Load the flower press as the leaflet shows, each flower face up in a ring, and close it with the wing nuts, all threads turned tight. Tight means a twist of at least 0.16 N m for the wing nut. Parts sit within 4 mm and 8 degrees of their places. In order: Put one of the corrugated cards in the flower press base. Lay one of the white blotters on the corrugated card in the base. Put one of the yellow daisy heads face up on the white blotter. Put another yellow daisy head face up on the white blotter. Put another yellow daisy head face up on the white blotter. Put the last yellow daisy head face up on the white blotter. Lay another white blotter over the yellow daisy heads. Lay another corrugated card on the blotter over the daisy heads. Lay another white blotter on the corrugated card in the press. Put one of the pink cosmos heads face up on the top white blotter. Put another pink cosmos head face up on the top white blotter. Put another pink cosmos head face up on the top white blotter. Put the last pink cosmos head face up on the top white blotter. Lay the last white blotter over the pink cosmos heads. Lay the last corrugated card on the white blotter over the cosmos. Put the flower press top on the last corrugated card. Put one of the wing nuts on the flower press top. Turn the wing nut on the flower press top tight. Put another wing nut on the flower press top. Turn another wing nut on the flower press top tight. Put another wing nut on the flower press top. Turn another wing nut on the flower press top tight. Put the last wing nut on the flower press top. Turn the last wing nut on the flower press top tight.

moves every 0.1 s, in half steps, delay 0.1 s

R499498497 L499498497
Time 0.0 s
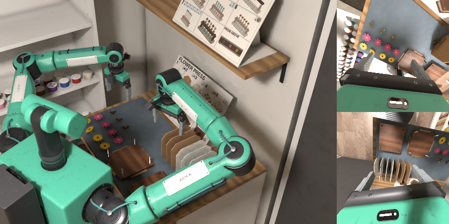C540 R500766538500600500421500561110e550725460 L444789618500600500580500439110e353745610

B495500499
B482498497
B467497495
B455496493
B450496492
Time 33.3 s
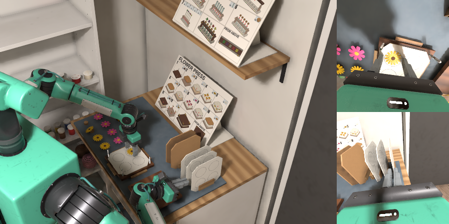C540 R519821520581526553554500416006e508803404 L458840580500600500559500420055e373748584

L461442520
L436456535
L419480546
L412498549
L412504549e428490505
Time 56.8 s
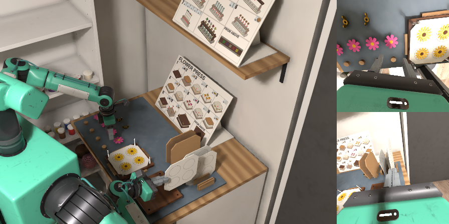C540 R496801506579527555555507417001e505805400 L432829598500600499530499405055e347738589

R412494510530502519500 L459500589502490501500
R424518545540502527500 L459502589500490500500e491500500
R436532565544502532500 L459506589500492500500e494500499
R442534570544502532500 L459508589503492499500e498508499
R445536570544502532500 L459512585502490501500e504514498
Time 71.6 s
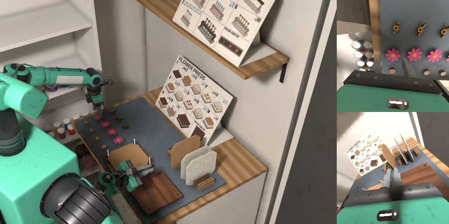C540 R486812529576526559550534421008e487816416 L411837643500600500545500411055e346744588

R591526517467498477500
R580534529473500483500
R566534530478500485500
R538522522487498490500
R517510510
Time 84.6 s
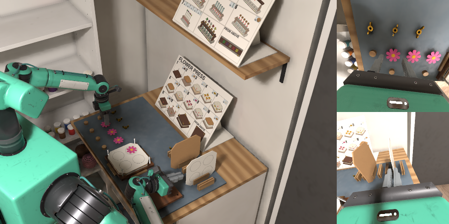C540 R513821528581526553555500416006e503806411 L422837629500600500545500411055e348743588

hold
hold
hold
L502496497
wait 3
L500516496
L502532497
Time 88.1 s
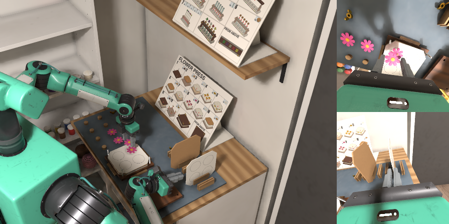C540 R513821528581526553555500416006e504807411 L458829580500600500568500427046e369741586

L551510426500490500500e562512480
L534528448500492500500
L517544473
L504538489
L499520497
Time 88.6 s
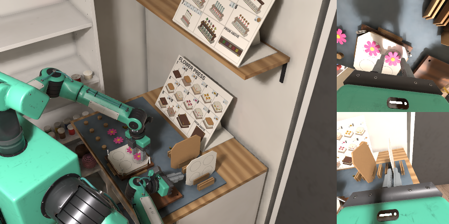C540 R514821527581526553555500416006e504807411 L467836566499600500573500432046e383746582

hold
hold
hold
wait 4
L497500501
hold
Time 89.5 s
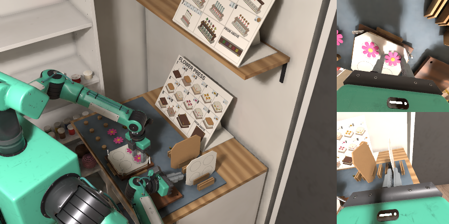C540 R514821527581526553555500416006e504807411 L467838566500600500573500432046e383747581

hold
hold
L498498499500500500510
L498498499500500500509
hold
hold
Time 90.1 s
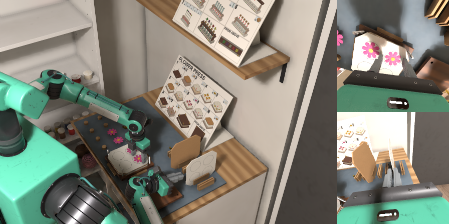C540 R514821527581526553555500416006e504807411 L467838566500600500573500432055e383747581

L497486498
L497466498
L487454515
L466460543e465472517
L449472565
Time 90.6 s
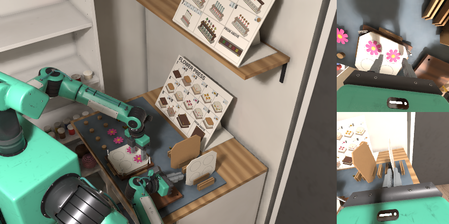C540 R514821527581526553555500416006e504807411 L466832567500600500573500432055e381745583

L442488575
L440496578
L440498578e443494511
L441500579e451490509
L441502579
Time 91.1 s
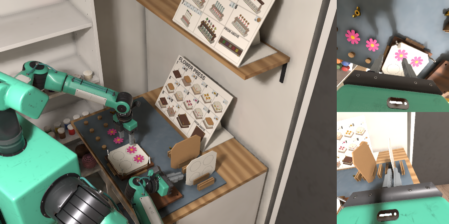C540 R513821528581526553555500416006e504807411 L451829588500600500573500432055e365741587

L441508577
L442516575
L446522571
L453528563e480508498
L466526543
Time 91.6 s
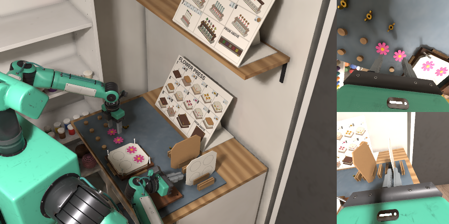C540 R513821528581526553555500416006e504807411 L436832609500600500573500432055e352742588

L485518519
L497510501
hold
hold
hold
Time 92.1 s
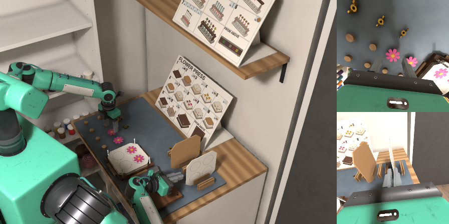C540 R513821528581526553555500416006e504807411 L431837615500600500573500432055e351743588

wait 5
L502498497
hold
L499498497
hold
L499500497
L499514497
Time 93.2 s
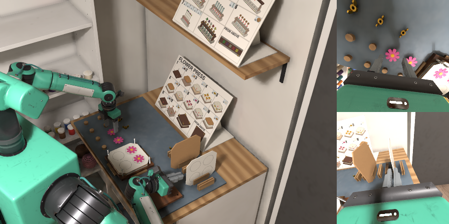C540 R513821528581526553555500416006e504807411 L432837615500600500573500432055e352743588

L499528497
L499528497
L501516498
hold
L499500497
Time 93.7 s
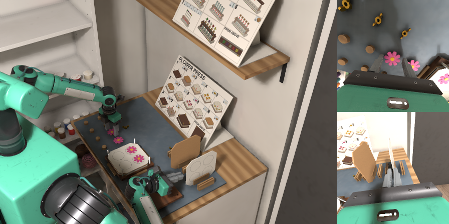C540 R513821528581526553555500416006e504807411 L432843615500600500573500432055e353746587

L498498499
hold
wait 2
L499498497500500500487
hold
hold
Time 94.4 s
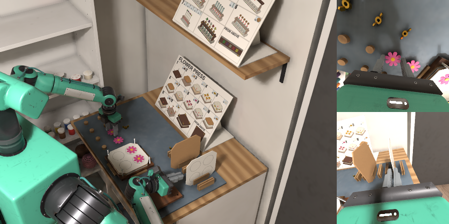C540 R513821528581526553555500416006e504807411 L432843615500600500573500432046e353747587

hold
L500484496
L502460492
L511446469
L523448435500502500500e500470504
L532456410500504500500
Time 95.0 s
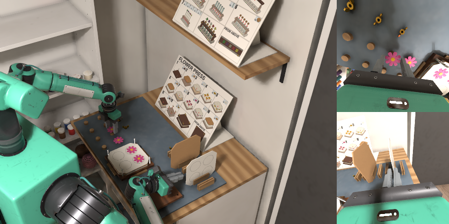C540 R513821528581526553555500416006e504807411 L433837612500600500573500432046e351743588

L536464399500504500500
L537476397500504500500
L537486397498506499500e538498498
L538494395e546502496
L537496394499504502500e550508494
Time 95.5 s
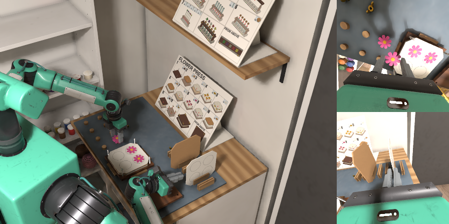C540 R513821527581526553555500416006e504807411 L442829586500600500570500429046e356739588

L536500396499504502500e555508492
L536502399500504500500
L531516416500504500500
L518540448
L507546476
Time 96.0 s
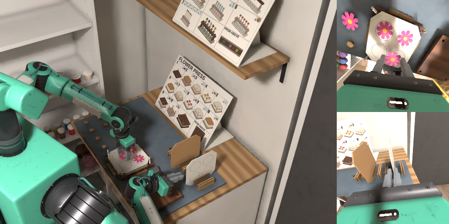C540 R514821527581526553555500416006e504807411 L452830560500600500568501426046e370742586

L500532491
L498512499
L498504499
hold
hold
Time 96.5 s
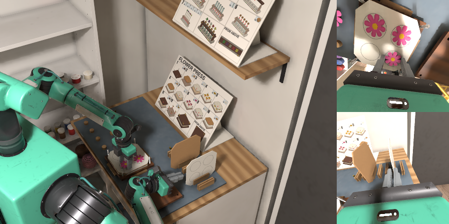C540 R513821528581526553555500416006e504807411 L453838557500600500568500426046e373747584

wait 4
L497498501
hold
L498498499
hold
hold
L498498499500500500510
L498498499500500500509
hold
hold
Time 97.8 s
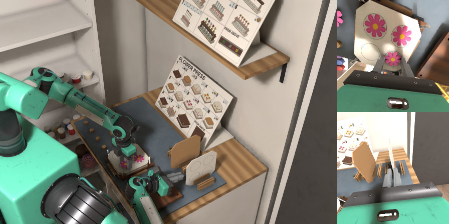C540 R514821527581526553555500416006e504807411 L453838557500600500568500426046e373747584

hold
hold
L499486497
L498468499
L493456517
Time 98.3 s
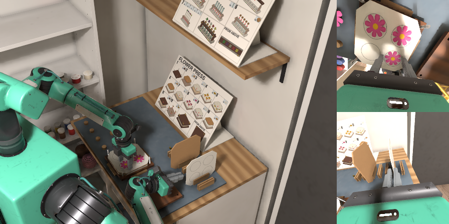C540 R514821527581526553555500416006e504807411 L453838557500600500568500426055e372747585

L482460547e471472511
L477472574e464472512
L473486588
L473496593
L473498593
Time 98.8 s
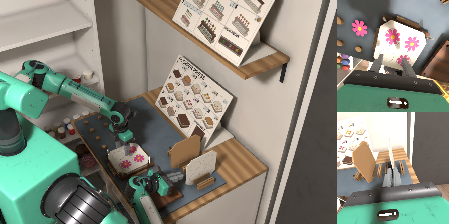C540 R513821527581526553555500416006e503807411 L449829572500600500568500426055e364740587

L473498593
L473500593501500498500e477494503
L476514579
L483536555
L490544529
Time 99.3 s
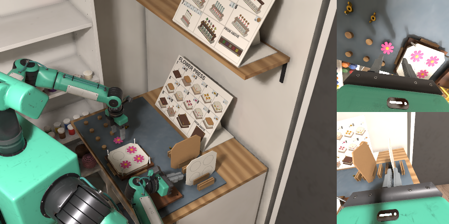C540 R513821527581526553555500416006e504807411 L443829595500600500568500426055e356740588

L497528510
L500510500
L499502497
hold
hold
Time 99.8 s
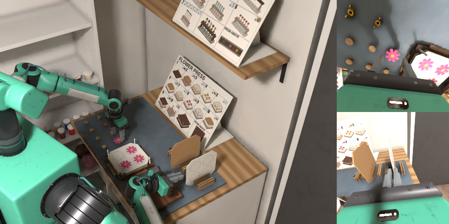C540 R513821528581526553555500416006e504807411 L441837601500600500567500426055e357744588

hold
hold
L499516497
L498532496
L497530498
L498516499
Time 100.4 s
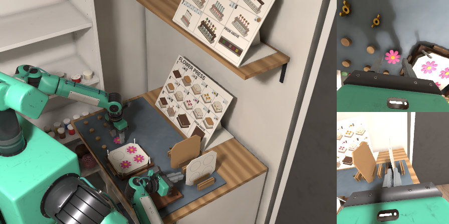C540 R513821527581526553555500416006e504807411 L441842600500600500567500426055e358746587

hold
hold
hold
L501498498
R499498497500500500513 L501498498500500500487
L499498497
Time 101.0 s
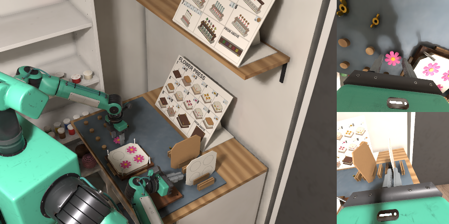C540 R513821528581526553555500416006e504807411 L441843601500600500567500426055e358747587

hold
hold
R500500500 L499494497
R509502505 L499476497
R516504512 L500452496e497476505
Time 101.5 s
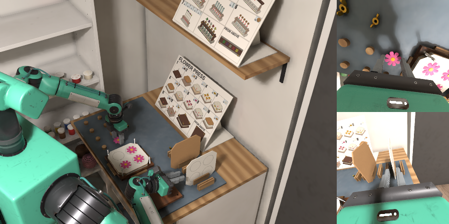C540 R514821528581526553555500416019e504807411 L441843600500600500567500426046e358747587

R525506516 L501434478500494500500e493464508
R529508518 L503430454500488500500e492466507
R524506514 L507454426499482502500e501480503
R515502506 L510482405499476502500
R506500501 L511500398500474500500
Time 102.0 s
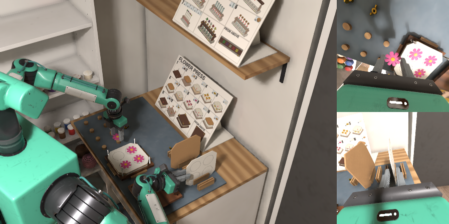C540 R520823532581526553555500416019e505806414 L442829589500600500575500434046e355739588

L511508403500476500500
L506526432500484500500
L503544463500492500500
L502540485e515522494
L499522497e511508497
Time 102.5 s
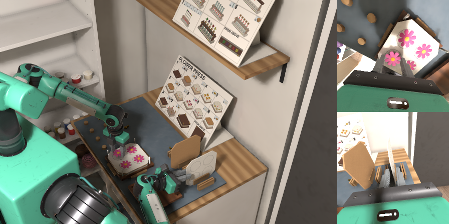C540 R521823532581526553555500416019e505805414 L444835571500600500584500446046e360744587

L498506499
hold
hold
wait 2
R500498500500500500481 L498498499500500500510
L498498499500500500509
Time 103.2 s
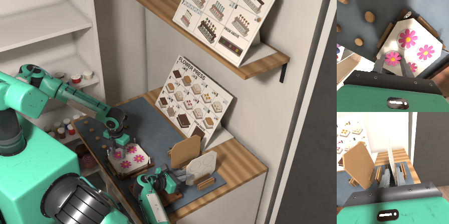C540 R521823532581526553555500416019e505805414 L444838571500600500584500446046e361745587

hold
hold
R491488492 L499488497
R478470485 L499470497
R462452474 L495454513
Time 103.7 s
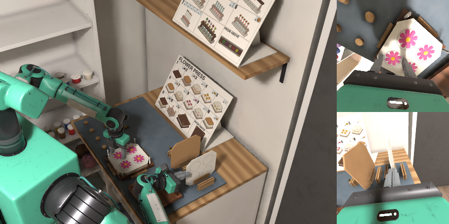C540 R520823532581526553555500416001e505805414 L444837571500600500584500446055e361745587

R445438462502500501500e503500490 L489448540
R431434456 L482456564
R424440452503500502500 L480474580
R418450449505500503500 L478486591e480488503
R418454447507500504500 L477490590e483490502
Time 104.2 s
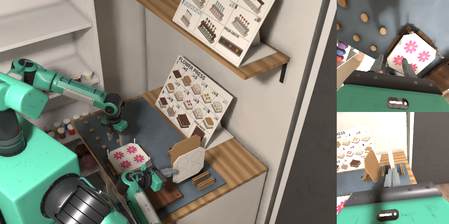C540 R505808522580526554555502417001e504806411 L441826583500600500584500446055e354739589

R413460451510502506500 L478488588e487490502
R407468461516502512500 L478488588
R411484487527502517500 L479488587
R422506520536502525500 L481490579
R435524546541502530500 L485492558
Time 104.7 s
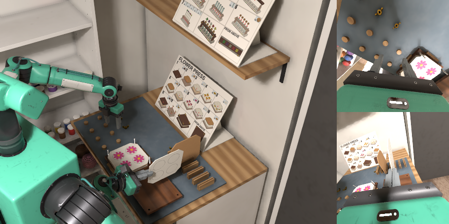C540 R482799512578527557553519418001e492814410 L435824608500600500584500446055e350737589

R444532558544502532500 L493494533
R449536561544502532500e450516527 L498496512
R450534559545502530500e455512527
R450534559544500532500e453512526
R450536559544500532500e452514528
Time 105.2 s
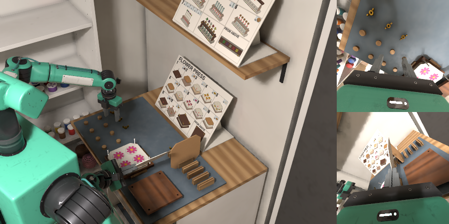C540 R466807528573523565539563433001e477820417 L433823617500600500584500446055e350737589

R452534560544502532500e452510532
R452534560544502532500
R452534560544500532500
R450534559542500531500
R454532557541500530500
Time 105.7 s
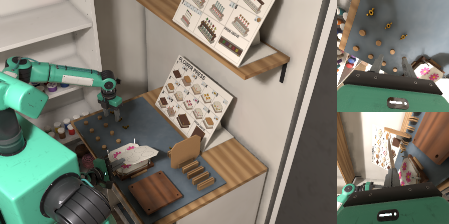C540 R455816543568516571518591462001e463823426 L433823617500600500584500446055e350737589

R458528550537500528500
R469522538529500521500
R482512520516500512500
R493504505506500506500
hold
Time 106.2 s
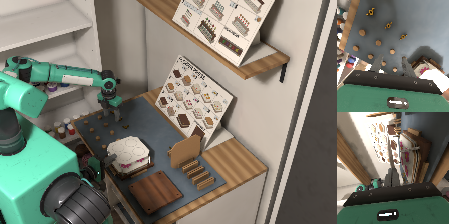C540 R444823557566507574495600495001e453822434 L433823617500600500584500446055e350737589

hold
R501498498
hold
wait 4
R502498497 L500496496
R503498495
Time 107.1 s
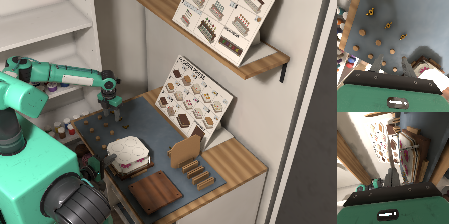C540 R444824557566508575494600495001e453822434 L433823617500600500584500446055e350737589

hold
hold
hold
R499510497
R499522497502502501500
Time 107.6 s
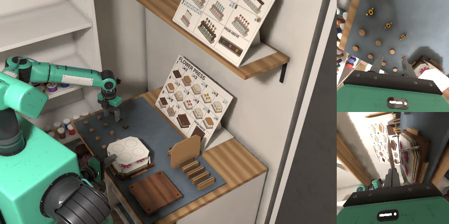C540 R444824557566508574494600495001e453822434 L433823617500600500584500446055e350737589

R501530498e501498510
R501530498
R501522498
R499514497
R499506497
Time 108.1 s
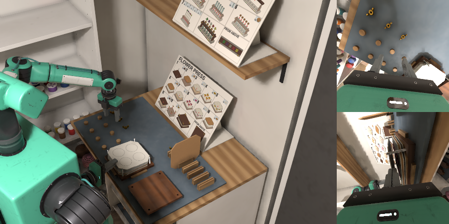C540 R444831557567507574493600496001e453822435 L433823617500600500584500446055e350737589

hold
hold
R502498497500500500510
R502498497500500500507
hold
R499498497
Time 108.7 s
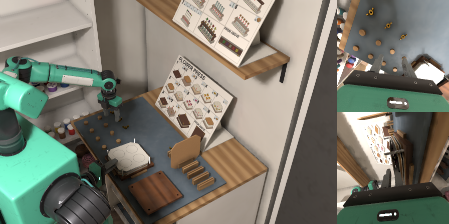C540 R444832557567508574493600496005e453822435 L433823617500600500584500446055e350737589

R498498496
R491498492
R483498486
R476496482
R476490482498500496500
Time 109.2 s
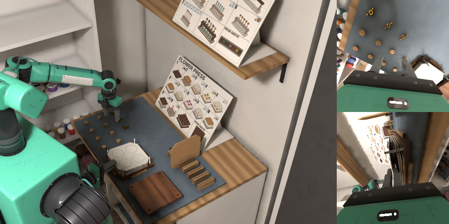C540 R443832556567508574493600496006e452822434 L433823617500600500584500446055e350737589

R485462487486500488500
R498436492474500481500
R517432491465498476500
R536444486462498474500e529498502
R551462483461498471500 L502498497
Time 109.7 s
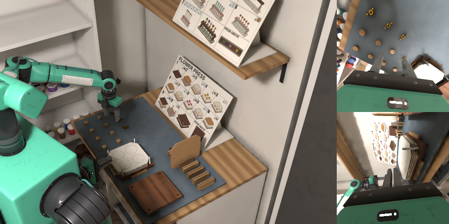C540 R440821553568512573506597478006e451823433 L433823617500600500584500446055e350737589

R561474482460498468500
R565482479459498470500
R568486477459498470500
R568486477459498470500
R568486477459498470500
